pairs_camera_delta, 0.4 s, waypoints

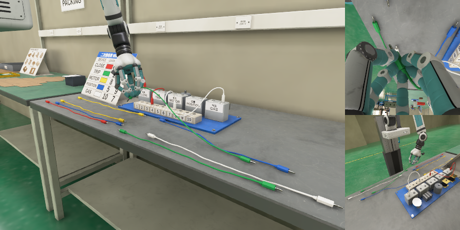R -146 -84 850, 26 96 -9, 95 -27 -15, 13, tips 0 -24 145, 11 -5 146, 7 7 145, -6 8 145, -10 -4 147. Camera 302, 2 -96 -29

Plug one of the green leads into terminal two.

position x=-3 y=-31 z=+72 rotation rx=+1.2 ry=-6.0 rz=-16.9 grip=+1 thumb thumb_x=+0 thumb_y=+19 thumb_z=-11 index index_x=-31 index_y=+11 index_z=-26 middle middle_x=-19 middle_y=-24 middle_z=-24 ring ring_x=+18 ring_y=-25 ring_z=-25 little little_x=+34 little_y=+12 little_z=-28
